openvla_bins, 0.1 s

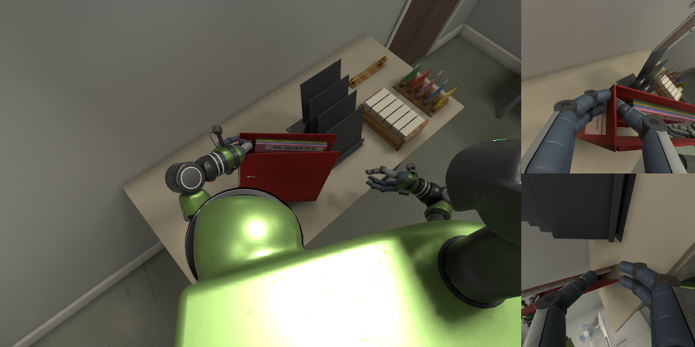R 387 11 1185, -84 -17 51, 33 59 74, 30, tips 0 -24 146, 12 23 147, -12 23 147. L -64 -87 959, 19 -39 90, 96 -13 -26, 0, tips 0 7 144, 12 -4 145, -12 -10 147. Base. Camera 1922, 5 -47 -88

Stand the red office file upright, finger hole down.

128 128 128 128 128 128 61 128 128 128 128 128 128 128 128 128 128 128 128 128 128 128 0 128 141 135 128 120 132 128 115 134 128 128 128
